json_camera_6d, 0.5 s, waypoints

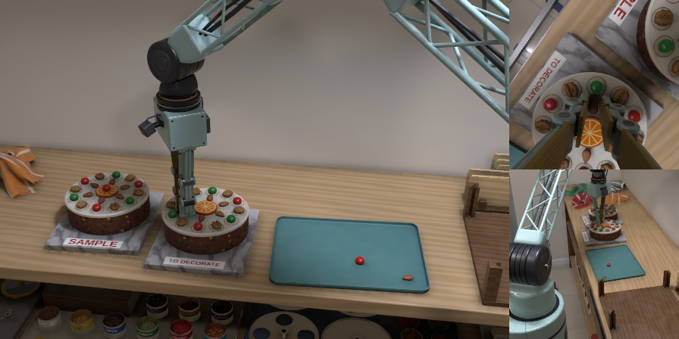R -154 76 1491, 0 88 48, -37 -45 81, 19. Camera 883, 0 -88 -48
{"arm": {"position": [-0.154, 0.076, 1.491], "rotation": [-0.928, 0.180, -0.326, -0.372, -0.448, 0.813], "gripper": 0.019}}

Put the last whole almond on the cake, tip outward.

{"arm": {"position": [-0.118, 0.033, 1.454], "rotation": [-0.936, 0.169, -0.308, -0.352, -0.454, 0.818], "gripper": 0.026}}
